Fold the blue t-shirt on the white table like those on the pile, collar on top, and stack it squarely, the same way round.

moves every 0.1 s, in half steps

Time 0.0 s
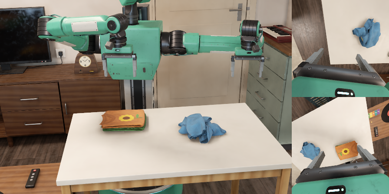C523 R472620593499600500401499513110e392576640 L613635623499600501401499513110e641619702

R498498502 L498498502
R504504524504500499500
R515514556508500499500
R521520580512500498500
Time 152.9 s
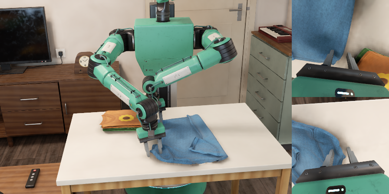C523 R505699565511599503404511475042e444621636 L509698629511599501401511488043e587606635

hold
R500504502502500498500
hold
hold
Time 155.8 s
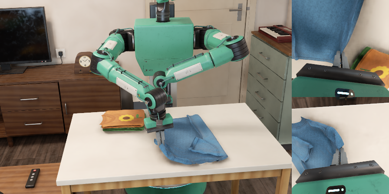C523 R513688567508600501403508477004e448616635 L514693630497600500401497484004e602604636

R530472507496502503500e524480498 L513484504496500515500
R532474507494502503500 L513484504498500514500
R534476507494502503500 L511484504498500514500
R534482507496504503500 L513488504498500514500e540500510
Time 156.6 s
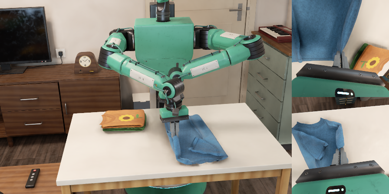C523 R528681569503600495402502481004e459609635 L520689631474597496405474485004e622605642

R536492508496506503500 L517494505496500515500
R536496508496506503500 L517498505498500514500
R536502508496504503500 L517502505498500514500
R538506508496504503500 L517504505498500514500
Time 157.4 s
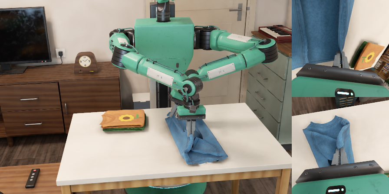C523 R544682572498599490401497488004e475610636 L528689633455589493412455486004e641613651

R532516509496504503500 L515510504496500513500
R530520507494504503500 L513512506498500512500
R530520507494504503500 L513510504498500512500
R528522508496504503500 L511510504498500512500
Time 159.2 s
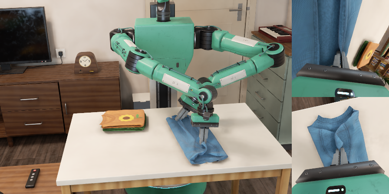C523 R557693575493598484400492495004e489617639 L535695635439579490422439488004e653621660

hold
R499498504500500500518 L498496502498500502512
R498496502 L498492502
R498496502500500502500 L498494502500500500500
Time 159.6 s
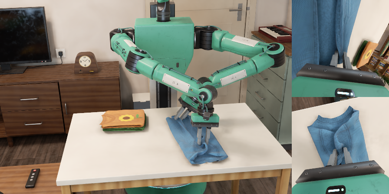C523 R557693575492598484401491495022e489617639 L535695635439578490423438488016e654621661

hold
R498498502
hold
hold
R511498508499498492500 L507498507
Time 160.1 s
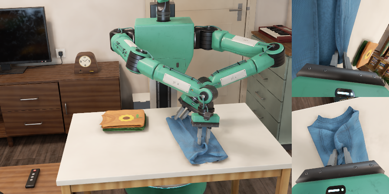C523 R557693575492598484401491495022e489617639 L535695635439578490423438488016e654621661

R525500516495498485500 L516500512
R527500518493498481500e479494493 L521500515500500498500
R529498518493498483500 L523500515
R527498518494498487500 L523498515
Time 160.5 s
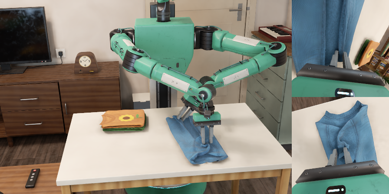C523 R563694577502598481400501493022e485616638 L538695637439579490422438488016e657621664

R527496518496498488500 L525496514
R527494518496498490500 L525494514e520492521
R525494516496498490507 L523492515500500498507e517486518
R512484514499498494500 L516486510499500496500
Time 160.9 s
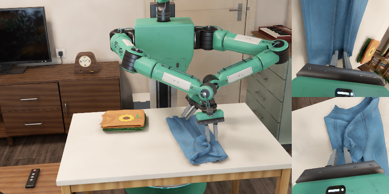C523 R569693581510597478401509492022e484616637 L544694640439579490422439488016e662619669

R496474511504498497514 L511478506501500492511
R487468510506498497500 L509472505502500489500
R485470508506500499507 L509474505502500489507
R487470510506500499500 L509474503502500489500
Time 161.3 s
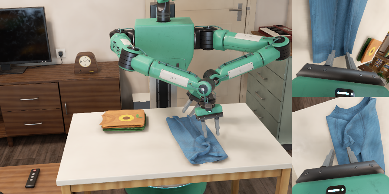C523 R568688583513597481401512491043e481613637 L547689641445583491418444487035e663615670

R489470510504498499507 L511472502502500488506
R487470510504498499500e488482500 L509472505500500488500
R487468510506500499506 L509472505500500490506
R487468510506500499500 L509472505502500489500
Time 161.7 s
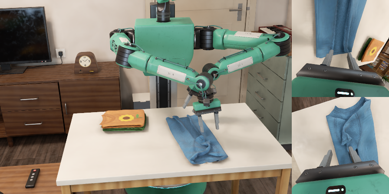C523 R566681585514598484401512491056e477609636 L550683641452587492414451486047e662610670

R487470510506498499507 L511472502502500489507
R485470510506498499500 L509474505502500489500
R487470510506500499507 L509474505500500490506
R489470510506500499500 L509472503500502490500e493472497
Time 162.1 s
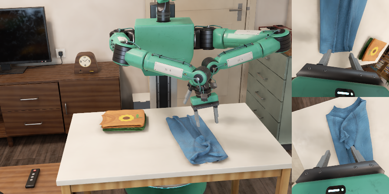C523 R564675587514598489401513491070e474606636 L552678642459591493410458486060e662605670

R489472508504498497500 L509474503500500490500
R491480506 L505484503501500492500
R495492505502500500500 L501494504
L500498500500500500500
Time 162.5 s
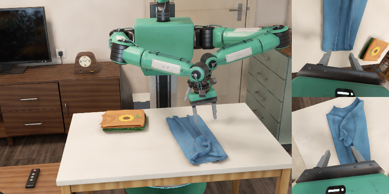C523 R562671587515598491402514490070e472605636 L554674642464593494408463486060e661601669

L500498500
hold
hold
hold
hold
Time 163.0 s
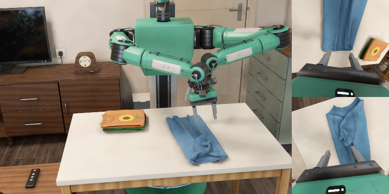C523 R562672587515598491402514490070e472605636 L554674642463593494408463486060e661601670

R491504497500502500490 L484506501501498492491
R485510492500504500481 L471512499502498486483
R480514489500506498500 L463514498503498483500
R482512489500506498490 L463514498503498483492
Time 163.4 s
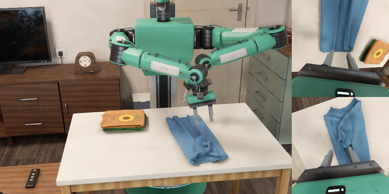C523 R560674586515598491401515493051e471606636 L549676641471596495406471484043e653599662

R483512493502506498500 L465512500503498483500
R483512493502504500490 L467512499503498483491
R482512491500504500500 L467512497503496481500
R482512491500506498490 L465514498503496481492
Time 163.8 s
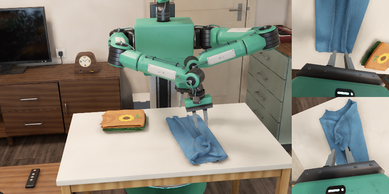C523 R557676584516598492401515496031e469608635 L543679640482598497403482482026e639597651

R482512491500506498500 L465514498503498483500e431486464
R482512491502504498490e498506500 L465512500503498483492e430492467
R482512491502504500500e498506500 L467510499503498483500e430496471
R482510491500506500489 L467512499503498483490
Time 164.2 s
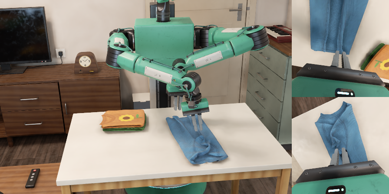C523 R553680581516598492401517501011e467609635 L535683639497600500402497479010e623595644

R484512490500506498500 L465512498501498484500
R485514492500506498500 L465514498501498484500
R487520494 L472520501502498489500
R491528495 L478528502
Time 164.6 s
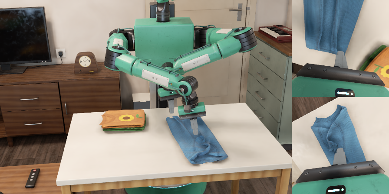C523 R550684578517598491402517505000e465612635 L528686639508600502403508478000e610596639

R495532497 L484534503500500498500
R498534498500500500500 L488534504
R498536500 L494534503
R500534502 L500534502
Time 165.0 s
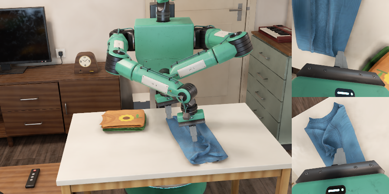C523 R549691578517598491402517505000e465617635 L525693639509600502403509478000e605601637

R503522504 L502522502
hold
hold
hold
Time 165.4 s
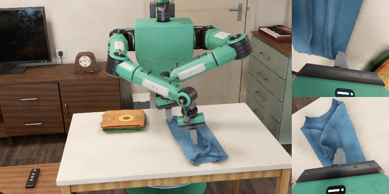C523 R550695578517598491402517505000e466619635 L526697639509600502403509478000e605603637

hold
hold
L502498502
hold
hold
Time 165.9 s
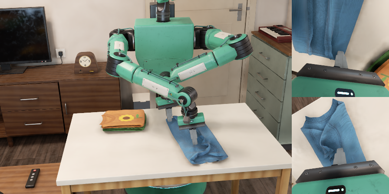C523 R550695578517598491402517505000e466619635 L526697639509600502403509478000e605603637

hold
R510498500 L507498503e506496501
R520500501 L515500504e517492503
R525500502502500500500e533508503 L521500505
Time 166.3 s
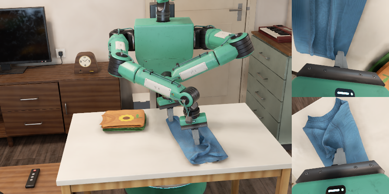C523 R552695577517598491402517504000e469619635 L528697639509600502403509478000e607601638

R525500502e537504502 L521500505
R525498502e535508502 L519498505500500502500
R524500500e531512505 L519500505
R524500500 L519498505
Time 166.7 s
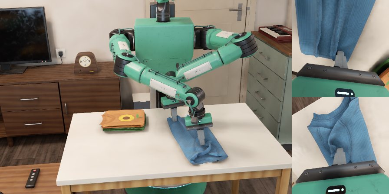C523 R558695577517598492402517505000e475620636 L533697640508600502403508478000e611601639

R522500500 L519498505
R522498500 L519500505
R522498498 L521500505
R524500498 L521498505
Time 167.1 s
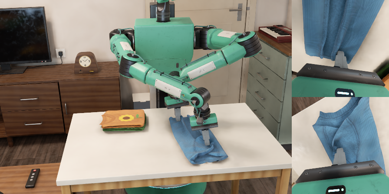C523 R563695577517598492402517505000e481621637 L537697640508600502403508478000e616601640

R524500498 L519498505
R522498500 L519498505
R522498500 L519498503
R522498498 L519498503
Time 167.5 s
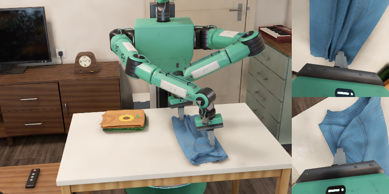C523 R568695576517598492402517505000e488623639 L541697641508600502403508478000e620601642

R524498498 L519498505
R522496498 L519498505
R522496500 L519498503
R518492501 L519496503
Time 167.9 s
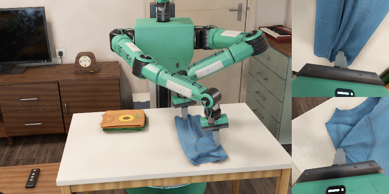C523 R574695575517598492402517505000e496625641 L546697641508600502403508478000e624600643

R514488502 L517490503
R509482503 L512484502
R503476504 L510480500e511484508
R501472506 L510478500
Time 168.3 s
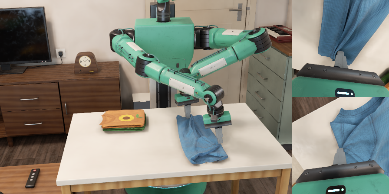C523 R576692575517598492402517505000e499624642 L549694641508600502403508478000e628598645

R501474506 L508478501
R501484504 L504484501
hold
hold
hold
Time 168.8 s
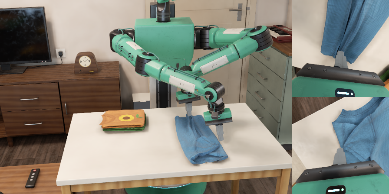C523 R577689576517598492402517505000e499622642 L551692641508600502403508478000e630596647

hold
hold
R495496505
hold
hold
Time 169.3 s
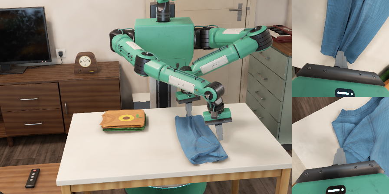C523 R577689576517598492402517505000e498622642 L550692641508600502403508478000e630596647

hold
R479482507502492502514e487488494 L508484499498506500514
R461466510503486504528e463474486 L518468497498510502528
R453458512503484504500e455470483 L520460499499512504500
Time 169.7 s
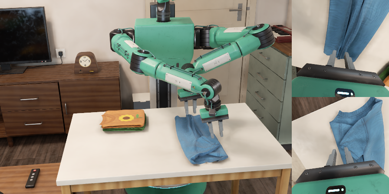C523 R573686576516599494401516500027e493618640 L553688641507600501402507481028e633594648

R456460513503482504515 L522462498499512504514
R455462511505482503500 L524462496499512504500
R455460509505484503514 L521460495499512504514
R453462512505484503500 L520462497499512504500
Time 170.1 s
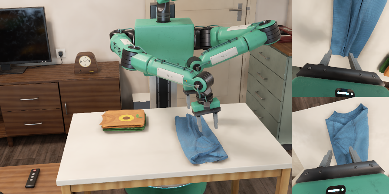C523 R562677579513599499402513486056e483612637 L558679640503600500400503492056e641591655

R453460512503484504514 L522462498499512504514e533484527
R455462511503484504500 L522462498498512502500
R459464511503484504500 L520464499500512502500
R473478506503490504500 L512478498
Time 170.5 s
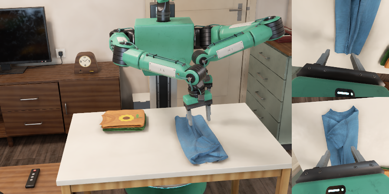C523 R553669580511599502404511475070e474607636 L563672639500600499400500500070e648588661

hold
L498500502500500500500
hold
hold
hold
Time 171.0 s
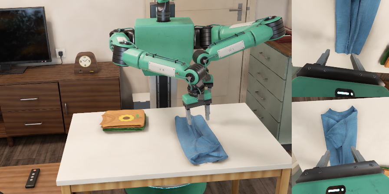C523 R553669580510599503404510475070e474607636 L563672639500600500400500500070e649588662

L486512504500496500500
L477528506500494500500
L473536506500494500500
L471534507500492500500
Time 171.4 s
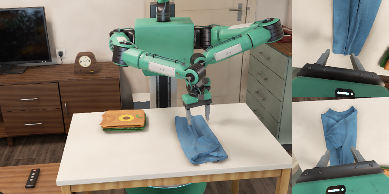C523 R553669580510599503404510475070e474607636 L560676639500600500400500498070e645590658

L471534507500492500500
L473534506500492500500
L473534506500492500500e472514476
L473534506500494500500
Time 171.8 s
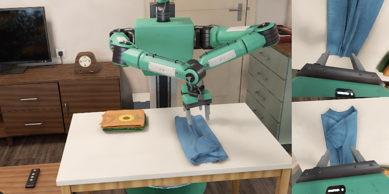C523 R553669580510599503404510475070e474607636 L554685640500600500400500491070e639594652

L477536506500496500500
L483538505498496500500
L486540504
L490538504
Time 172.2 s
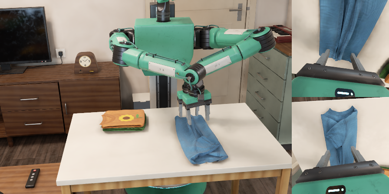C523 R553669580510599503404510475070e474607636 L550693641500600499401500488070e634599648

L494524503
hold
hold
hold
hold
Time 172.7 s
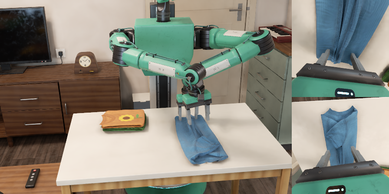C523 R553669580510599503404510475070e474607636 L549697641500600499401500488070e633601647

L498500502
hold
L498502502
hold
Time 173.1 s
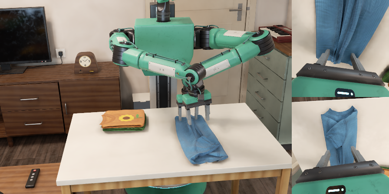C523 R553669580510599503404510475070e474607636 L549697641500600499401500488070e633601647

L498502502
hold
L498502500
hold
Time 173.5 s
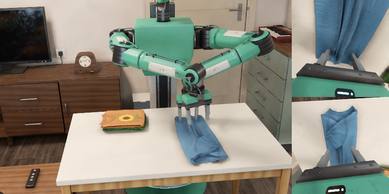C523 R553669580510599503404510475070e474607636 L549698641500600499401500488070e632602647

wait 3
L498500502
L498500502500500500505
L496500503
L494500501500500500506
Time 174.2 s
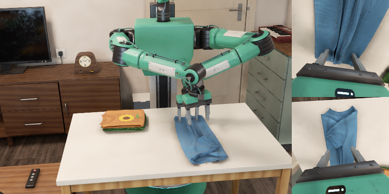C523 R553669580510599503404510475070e474607636 L549698641500600499401500488081e632602647

L492500501
L492500501500500500505
L492500501
L492500501500500500505
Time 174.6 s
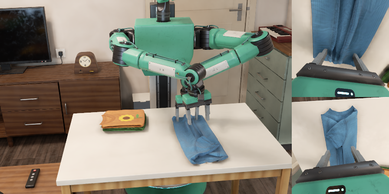C523 R553669580510599503404510475070e474607636 L548698641500600500401500488091e631602646

L492500501
L492502501500500500505
L492500501
L492500501500500500505
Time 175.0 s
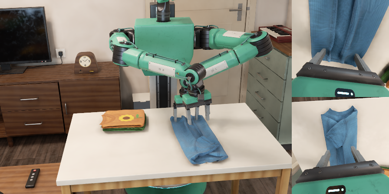C523 R553669580510599503404510475070e474607636 L546698641500600500401500488101e630602646

L490502502
L492500501
hold
hold
hold
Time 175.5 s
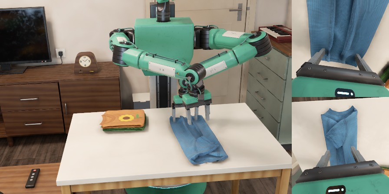C523 R553669580510599503404510475070e474607636 L545698641500600500401500488101e629603645

R484496515499486504500 L498490502
R470496527495474509500 L498478502
R465496532496470511500 L498472502
R465496532496468511497e472484501 L498470502500502500496
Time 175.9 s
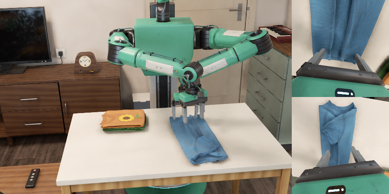C523 R547669585503600501410503457068e469605636 L545694641500600500401500488100e630601646

R463498534497468507500e464484500 L509468503500512500500
R461498537499470504500 L519466505500522500495
R460498539498470502500 L525464506500528498500
R460496541500470500495 L528464508500530498494
